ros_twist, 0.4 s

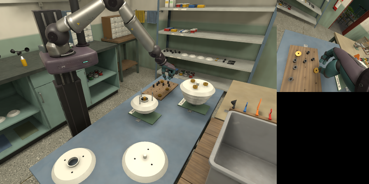R 335 575 99, -1 0 -100, 25 97 -1, 12, tips 15 34 123, 23 61 124, 6 61 124, -10 40 65, -21 39 59. Base. Camera 1017 -152 577, -70 49 -51, 59 81 -3

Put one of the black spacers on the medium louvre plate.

twist: {linear: {x: -0.026, y: 0.061, z: -0.089}, angular: {x: 0.00, y: 0.01, z: 0.20}}
gripper: {position: 0.019}
thumb: {thumb_x: 0.000, thumb_y: 0.000, thumb_z: 0.000}
index: {index_x: 0.000, index_y: 0.000, index_z: 0.000}
middle: {middle_x: 0.000, middle_y: 0.000, middle_z: 0.000}
ring: {ring_x: 0.000, ring_y: 0.000, ring_z: 0.000}
little: {little_x: 0.000, little_y: 0.000, little_z: 0.000}
cmd_vel: {linear: {x: 0.000, y: 0.000}, angular: {z: 0.000}}
